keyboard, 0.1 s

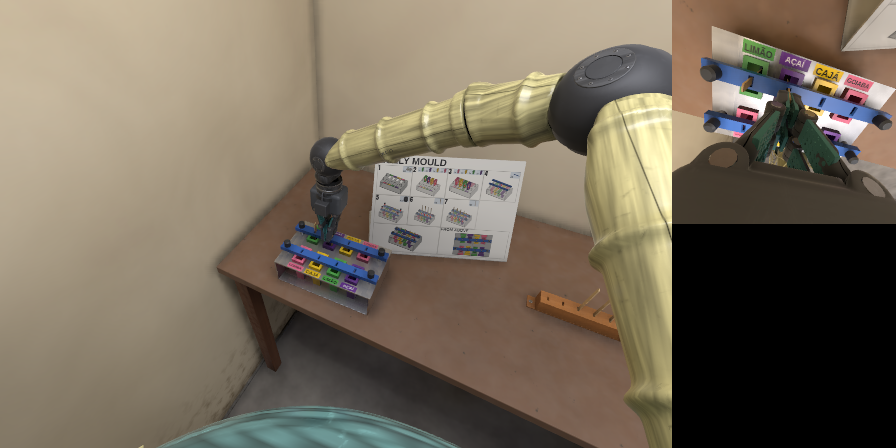R -19 631 605, -1 100 -3, 91 0 -42, 1. Base. Camera 779, 0 71 71, 100 0 0

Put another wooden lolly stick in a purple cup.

> f5 w1 x1
